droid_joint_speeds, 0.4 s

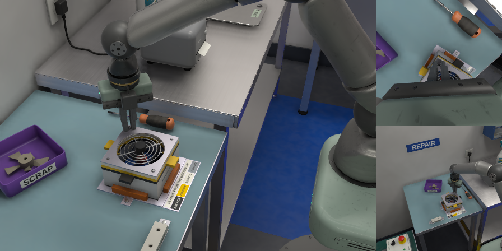R joints -14 31 4 87 -3 62 72, 582 166 895, 0 0 -100, -80 -60 0, 7. Torso joints 398. Base. Camera 191 894 1586, 24 -72 -65, -95 -32 0

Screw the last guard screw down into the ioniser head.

[-0.27, 0.00, -0.39, 0.00, 0.23, 0.01, 1.92, 1.00, -0.002, 0.000, 0.000, 0.000]
